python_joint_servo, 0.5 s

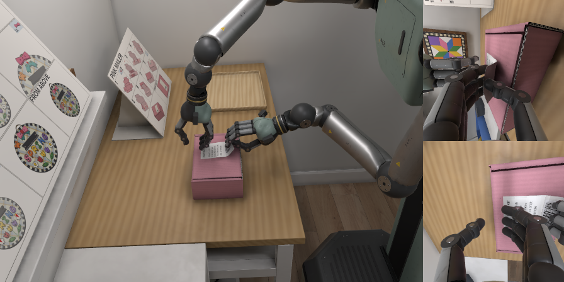R joints 99 0 -124 59 -61 18 -26, 670 -38 122, 13 -1 -99, -99 0 -13, 30, tips 0 -25 145, 23 23 147, 0 23 147, -23 23 146. L joints 8 -1 -63 99 69 -35 -11, 551 -43 98, 92 0 -40, -40 1 -92, 0, tips 0 -7 136, 23 -16 147, 0 -16 146, -23 -17 147. Torso joints 770. Base. Camera 573 989 890, 3 -80 -60, -100 0 -6
right.servo_j([1.731, 0.002, -2.167, 1.037, -1.063, 0.305, -0.459])
right.gripper.move(0.030)
right.move_thumb(0.000, -0.025, 0.145)
right.move_index(0.023, 0.023, 0.147)
right.move_middle(0.000, 0.023, 0.147)
right.move_ring(-0.023, 0.023, 0.146)
left.servo_j([0.140, -0.023, -1.096, 1.720, 1.198, -0.611, -0.194])
left.gripper.move(0.000)
left.move_thumb(0.000, -0.007, 0.136)
left.move_index(0.023, -0.016, 0.147)
left.move_middle(0.000, -0.016, 0.146)
left.move_ring(-0.023, -0.017, 0.147)
torso.move(0.770)
base.move(0.000, 0.000, 0.000)

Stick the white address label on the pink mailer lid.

right.servo_j([1.764, 0.015, -2.162, 1.039, -1.082, 0.331, -0.476])
left.servo_j([0.152, -0.006, -1.126, 1.725, 1.211, -0.558, -0.175])
left.move_thumb(0.000, -0.020, 0.125)
left.move_middle(0.000, 0.009, 0.133)
left.move_ring(-0.023, -0.016, 0.147)
